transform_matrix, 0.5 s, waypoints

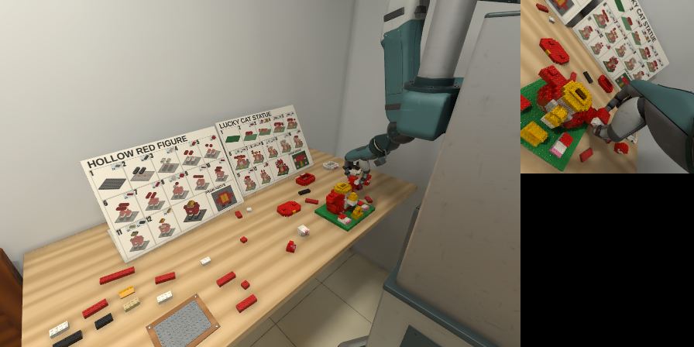R 148 378 109, 16 2 -99, 4 100 3, 19, tips 15 22 125, 15 68 126, 6 45 63. Base. Camera -590 40 533, 59 66 -47, 74 -68 -3
matrix: -0.986 0.040 0.163 0.148 0.044 0.999 0.022 0.378 -0.162 0.029 -0.986 0.109; gripper: 0.019; thumb: 0.015 0.022 0.125; index: 0.015 0.068 0.126; middle: 0.006 0.045 0.063
base: 0.000 0.000 0.000

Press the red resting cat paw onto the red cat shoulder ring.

matrix: -0.986 0.039 0.165 0.147 0.043 0.999 0.021 0.378 -0.163 0.028 -0.986 0.101; gripper: 0.004; thumb: 0.016 0.034 0.122; index: 0.016 0.057 0.123
